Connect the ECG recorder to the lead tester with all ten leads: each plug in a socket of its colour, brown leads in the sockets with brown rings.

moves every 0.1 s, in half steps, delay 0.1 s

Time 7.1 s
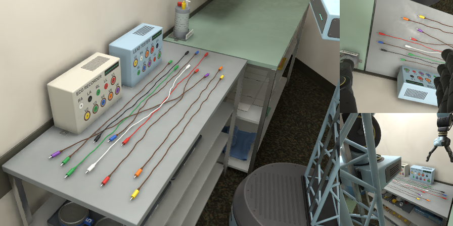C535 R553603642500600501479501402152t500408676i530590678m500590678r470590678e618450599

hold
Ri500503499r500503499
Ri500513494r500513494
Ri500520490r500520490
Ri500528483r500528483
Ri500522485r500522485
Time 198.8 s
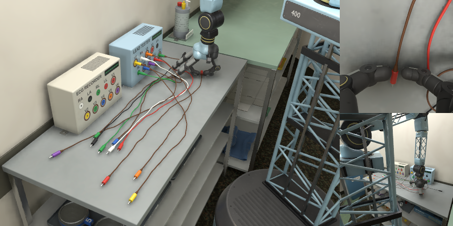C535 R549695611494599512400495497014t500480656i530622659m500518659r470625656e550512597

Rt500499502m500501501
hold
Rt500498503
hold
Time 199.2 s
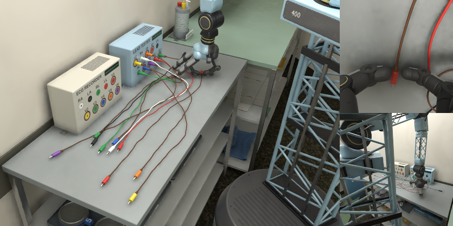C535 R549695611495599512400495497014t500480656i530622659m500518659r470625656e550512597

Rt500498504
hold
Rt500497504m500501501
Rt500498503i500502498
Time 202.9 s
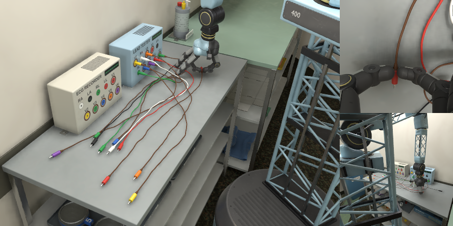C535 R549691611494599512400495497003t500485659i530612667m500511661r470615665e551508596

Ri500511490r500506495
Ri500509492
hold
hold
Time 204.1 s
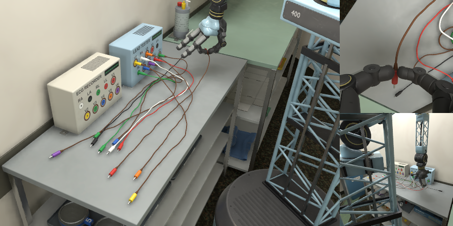C535 R552663612489599509409493460003t500485659i530623658m500511661r470626656e569481594

R415452495498444500500
R390476492498446500500
R377502487496450502500
R379520487496452502500
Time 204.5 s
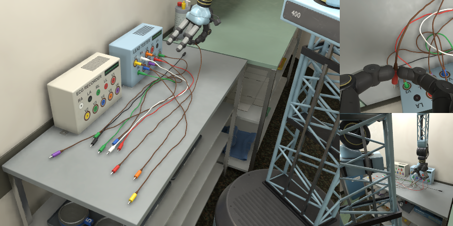C535 R532657610486599503431493428003t500485658i530623658m500511661r470626656e572479595

R388532488496454502500e478558533
R400538487497454504500e476564533
R424542491499460504500e484564536
R449540498498468502500e492558535
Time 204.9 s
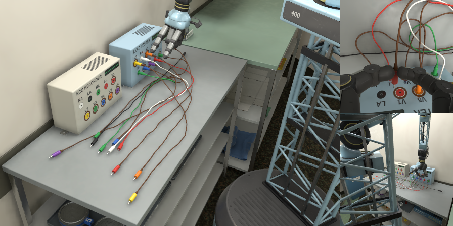C535 R513663608485599497454490412003t500485658i530623658m500511661r470626656e568488600

R470534502498480502500
R480524503498488502500
R490512503
hold
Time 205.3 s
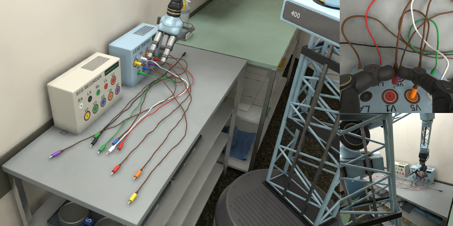C535 R507670609486599494467489406003t500485658i530623658m500511661r470626656e567499606

R500500500
hold
R498500500500502498500
R485500508497508488500
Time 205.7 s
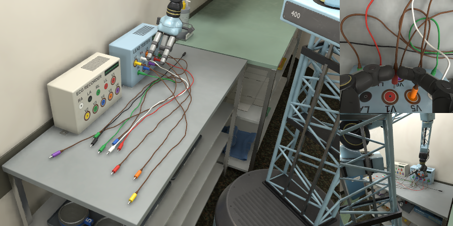C535 R507670609485599494467489406003t500485658i530623658m500511661r470626656e567499606

R471500514491516479500
R468500514
R473502513499506496500
R481502510505500507500
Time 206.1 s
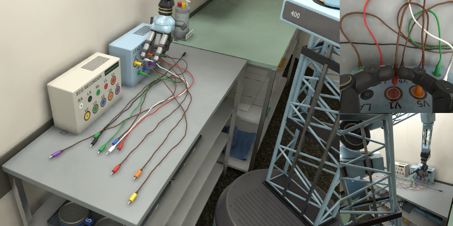C535 R502670611494599491459489410003t500485658i530623658m500511661r470626656e565503607

R485502506506498513500
R483498508506492515500
R481490510506490513500
R483488506r500502497
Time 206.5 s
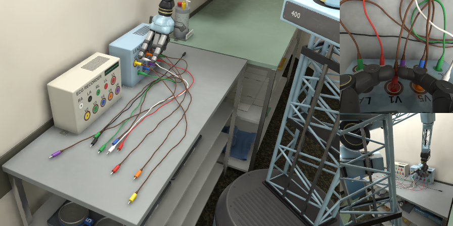C535 R499670613487599494463490408003t500485658i530623658m500511661r470626656e565503607

hold
R492494499500500502500r500501499
Rr500502498
Rr500506495
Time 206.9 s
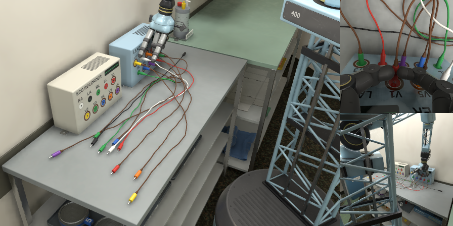C535 R498669614484599495465490407003t500484659i530623658m500511661r470626655e565502607

hold
hold
hold
hold
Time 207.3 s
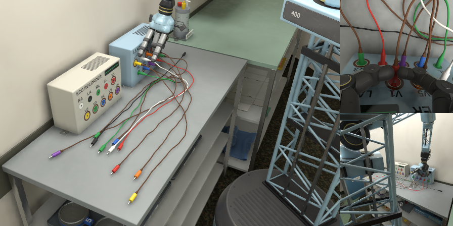C535 R498669614484599495465490407003t500484659i530624658m500511661r470630651e565502607

hold
hold
hold
hold
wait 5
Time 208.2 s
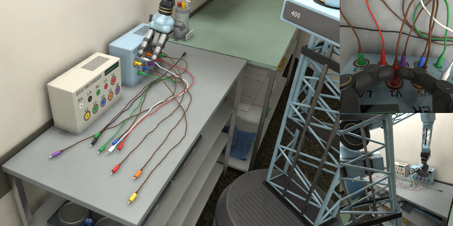C535 R498669614484599495465490407003t500484659i530624658m500511661r470630651e565502607

R496498499
R498500498
R500500498
hold
R502498498r500491508
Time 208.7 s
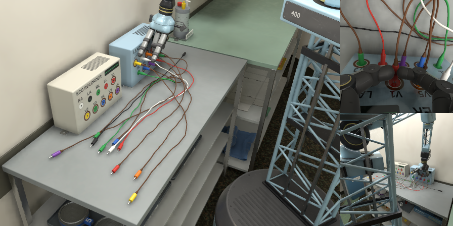C535 R498670614484599495465490407003t500484659i530624658m500511661r470631650e566502607

R504498498r500486512
R505498495r500484514
R507498495r500498503
R512500497r500505496
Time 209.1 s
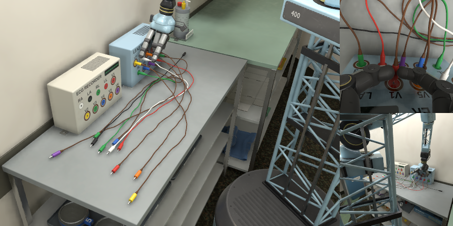C535 R499669613484599495465490407003t500484659i530624658m500511661r470618663e566501607

R514500496r500508493
hold
hold
hold
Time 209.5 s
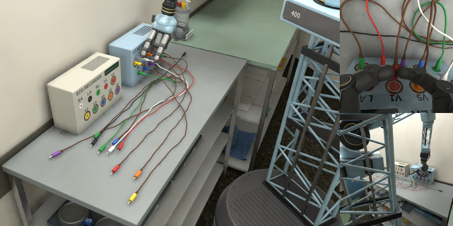C535 R500669613484599495465490407003t500484659i530624658m500511661r470625656e566500607

R517490506500510498500
R536478514500520498500
R555470521500532498500
R568470528500540498500
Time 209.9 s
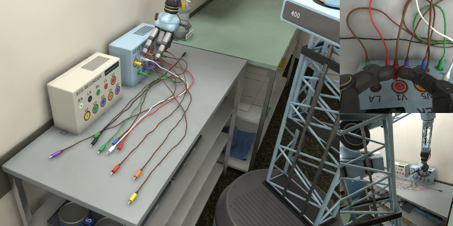C535 R505667614484599497456490411003t500484659i530624658m500511661r470626656e567498606

R579478532499548496500
R583484534499554496500
R583496534499558494500
R577506533499558494500
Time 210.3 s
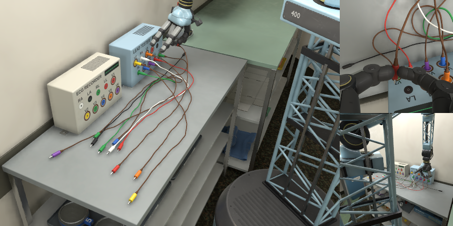C535 R521663621486599501428490432003t500484659i530624658m500511661r470626656e572489603

R569518532499558494500
R562528530498558496500
R554536527498558496500
R548540526498558496500
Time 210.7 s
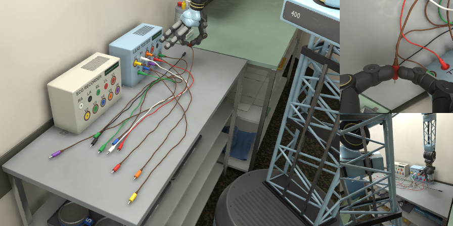C535 R535667628490599505406492467003t500484659i530624658m500511661r470626656e572488603

R539544521498558496500
R533548520498558496500
R525544519498554496500
R518540518498552498500
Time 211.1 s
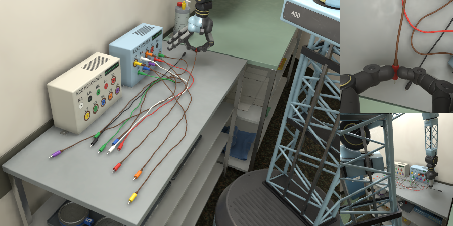C535 R543676632494600506401494509003t500484659i530624658m500511661r470626656e568495605

R511534511498544500500
R507526509498534500500
R503520506498524498500
R501514504500516500500
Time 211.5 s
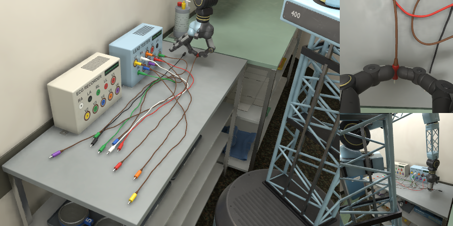C535 R545683635497600505408495539003t500484659i530624658m500511661r470626656e565503607

hold
R502502500
R500500500500500500500
hold
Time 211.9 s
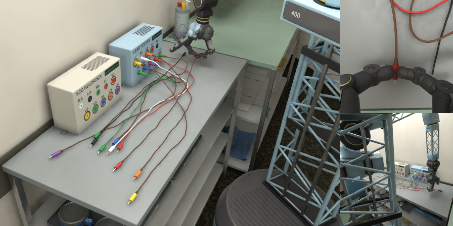C535 R545684635496600506409494542003t500484659i530624658m500511661r470626656e565504608

hold
R502510498
R502522498
R500532500
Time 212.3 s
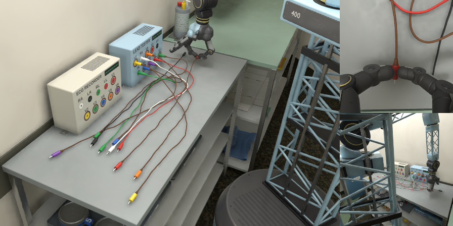C535 R545685635496600506409494542003t500484659i530624658m500511661r470626656e565504608

R500536500
R502532498
R502528498
R500516500
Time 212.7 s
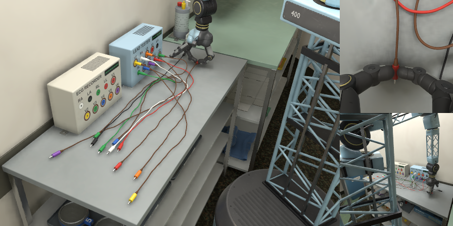C535 R545693635497600505409495542003t500484659i530624658m500511661r470626656e563512610

R500512500
hold
hold
hold
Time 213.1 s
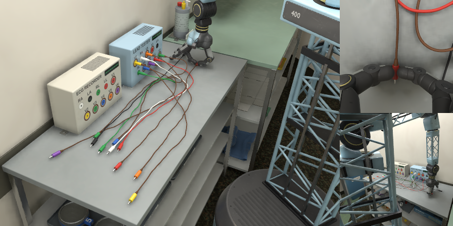C535 R545694635496600506409494542003t500485659i530624658m500511661r470626656e563513610

Rt500509495i500502498m500485491
Rt500503498i500501499m500495497
Rt500499500i500501500m500501500
hold
Rt500499500i500501499m500501500
Rt500498500m500501500
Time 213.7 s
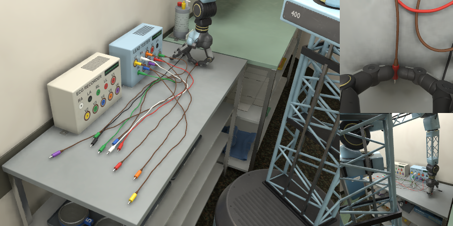C535 R545694635496600506409494542005t500484658i530623658m500512661r470626656e563513610

Rt500496500m500504500
Rt500492500m500509500
Rt500495500i500502498m500507500r500499501
Rt500498500m500503499
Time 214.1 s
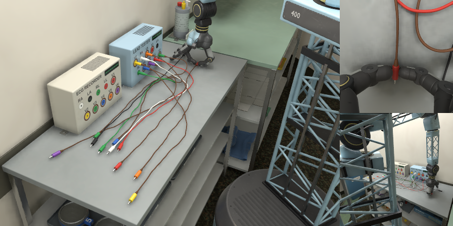C535 R545694635496600506409494542012t500480658i530622659m500516661r470626656e563513610

Rt500501500
Ri500504497
hold
Rt500501500i500502498
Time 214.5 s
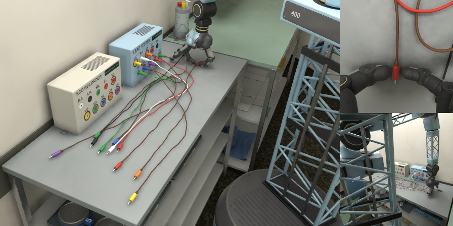C535 R545694635496600506409494542017t500478658i530622659m500519660r470625657e563513610

Ri500501499
hold
R499500496504496498500
R497500490509490495500
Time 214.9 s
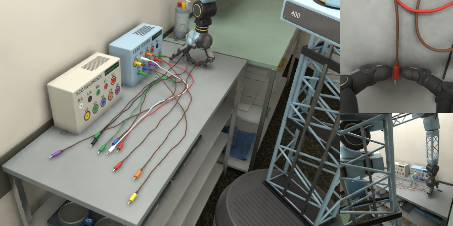C535 R545694635497600506409494542017t500479658i530625657m500519660r470625657e563513610

R494500487511488495500
R495500489511488495500
R498504496508492497500
R500508498
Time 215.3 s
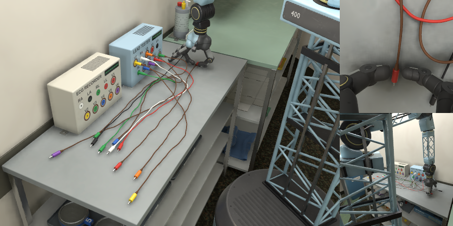C535 R544694633499599513406495534016t500479658i530625657m500519660r470625657e555513603

R500510500
R500508500
R500508500
Rt500499501
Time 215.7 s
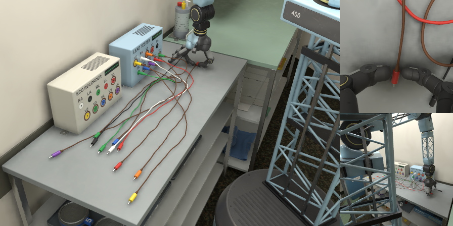C535 R544695633499599513406495533015t500480657i530625657m500519660r470625657e553514602

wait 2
Rt500502501m500497500
Rt500503501m500495500
hold
Rt500503502m500496501
Rm500496501
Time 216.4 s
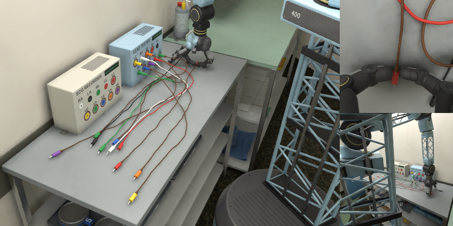C535 R544695633500599513406495533009t500483656i530625657m500514659r470625657e553514602

Rt500501500i500499501m500496498r500499501
Ri500497503r500497503
Rt500502499i500496504m500495497r500495504
Rm500495498r500495504
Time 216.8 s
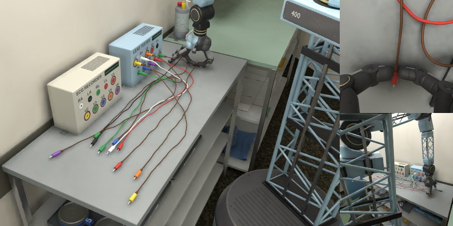C535 R544695633500599513406495533006t500483656i530624658m500513659r470624657e553515602

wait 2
Rr500499501
R498502500
R498500500
R500494500
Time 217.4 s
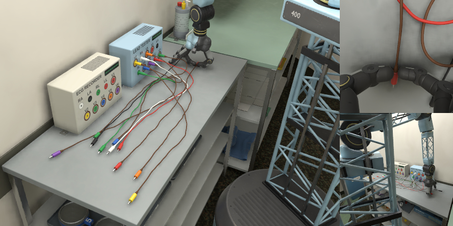C535 R544695633499599513406495533006t500483656i530621661m500512659r470619662e553514602

R500484500
R500478500r500499501
R500476500
R502484498r500498502
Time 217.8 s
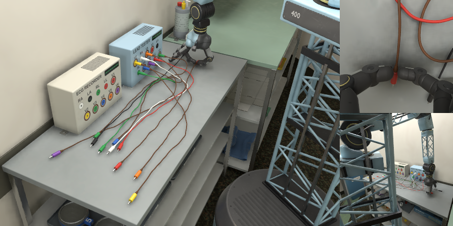C535 R544692633499599513406495533005t500483657i530621661m500512659r470618662e553512601

R500492500i500499501r500498502
Rr500498501
Rr500501499
hold
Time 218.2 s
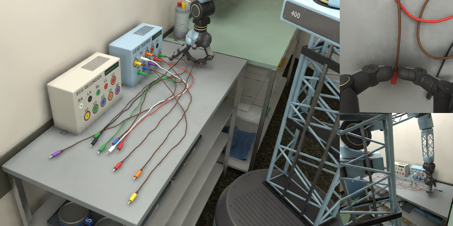C535 R544691633499599513406495533005t500483657i530620661m500512659r470614666e554510600

Ri500507494r500508493
hold
Rr500508493
Rr500508493
Rr500508493
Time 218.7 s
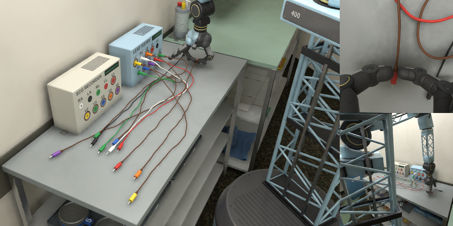C535 R544691633499599513406495533005t500483657i530624658m500512659r470617664e554510600

Rr500508493
hold
hold
hold
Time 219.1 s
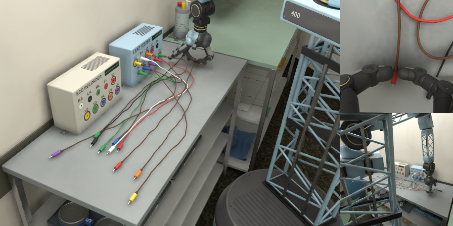C535 R544691633499599513406495533005t500483657i530625657m500512659r470625657e554510600

hold
Rt500503499i500499501m500495498r500498502
Rt500507497i500495504m500489494r500494505
Rt500511495i500491507m500484491r500490508
Ri500492507
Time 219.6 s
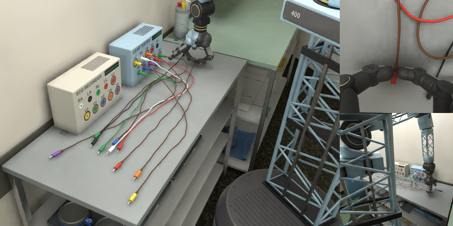C535 R544691633499599513406495533004t500484657i530621660m500511659r470622660e554510600

Ri500492506m500484491r500492506
Ri500492506r500492506
Rt500510494i500492505r500492505
Ri500492505r500492505
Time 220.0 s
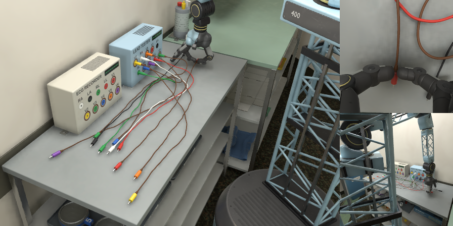C535 R544691633499599513406495533003t500484657i530610669m500511659r470610668e554510600

Ri500492505r500492505
Ri500492504r500492505
Rr500492504
hold
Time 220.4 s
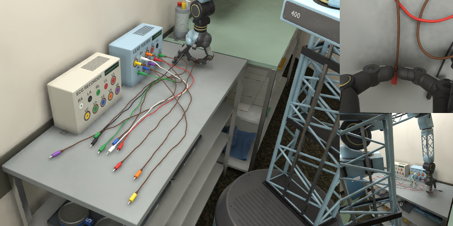C535 R544691633499599513406495533003t500484657i530600674m500511659r470601674e554510600

Ri500495502
Ri500495502r500496501
hold
hold
hold
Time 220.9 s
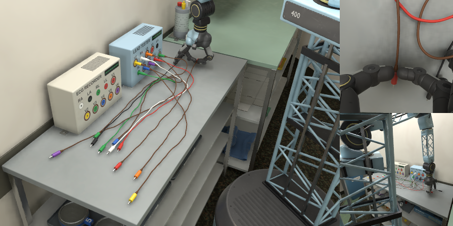C535 R544691633499599513406495533003t500484657i530595676m500511659r470595676e554510600

Rt500511494i500514493m500483490r500513494
Ri500522487r500521488
Ri500521486r500522487
Ri500519486r500519487
